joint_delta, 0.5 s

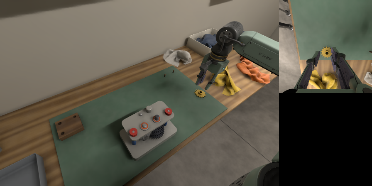R joints 94 105 -77 104 -72 99 -76, 586 -302 953, 0 1 -100, 100 -2 0, 35. Torso joints 618. Base. Camera 369 227 1421, 54 -37 -75, -55 -83 1

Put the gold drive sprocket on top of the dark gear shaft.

R505473451476453465454500 B500500500
